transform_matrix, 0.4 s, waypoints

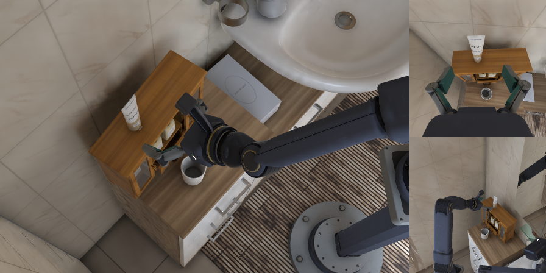R 617 -104 333, 65 -49 -58, -60 -80 0, 96. Camera 593 223 1123, -6 -36 -93, -100 6 4
matrix: 0.461 -0.602 0.653 0.617 -0.349 -0.799 -0.490 -0.104 0.816 -0.002 -0.578 0.333; gripper: 0.096

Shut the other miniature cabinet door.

matrix: 0.459 -0.601 0.655 0.619 -0.345 -0.799 -0.492 -0.106 0.819 0.000 -0.574 0.336
